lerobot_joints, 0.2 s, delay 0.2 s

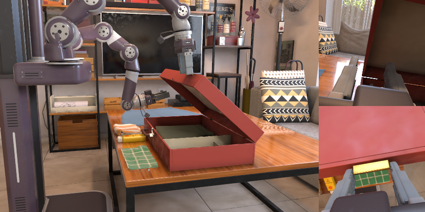R joints 3 43 -16 106 -1 40 -3, 520 -218 366, 12 -1 -99, 1 -100 1, 60. L joints 0 77 39 75 0 -113 0, 544 190 217, 98 0 22, 0 -100 0, 46. Torso joints 634. Base. Camera 174 -1239 423, 22 96 -18, 97 -23 0
{"right_j1.pos": 3.5, "right_j2.pos": 42.7, "right_j3.pos": -15.7, "right_j4.pos": 105.8, "right_j5.pos": -0.6, "right_j6.pos": 40.1, "right_j7.pos": -3.4, "right_grip.pos": 64, "left_j1.pos": 0.2, "left_j2.pos": 76.6, "left_j3.pos": 39.2, "left_j4.pos": 75.0, "left_j5.pos": 0.0, "left_j6.pos": -113.5, "left_j7.pos": 0.0, "left_grip.pos": 49, "t1.pos": 633.6, "forward.pos": 0.0, "left.pos": 0.0, "turn_left.pos": 0.0}

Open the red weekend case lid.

{"right_j1.pos": 3.4, "right_j2.pos": 42.9, "right_j3.pos": -15.6, "right_j4.pos": 105.8, "right_j5.pos": -0.1, "right_j6.pos": 39.4, "right_j7.pos": -3.6, "right_grip.pos": 53, "left_j1.pos": 0.0, "left_j2.pos": 75.8, "left_j3.pos": 39.8, "left_j4.pos": 72.5, "left_j5.pos": 0.1, "left_j6.pos": -110.7, "left_j7.pos": 0.0, "left_grip.pos": 49, "t1.pos": 633.6, "forward.pos": 0.0, "left.pos": 0.0, "turn_left.pos": 0.0}
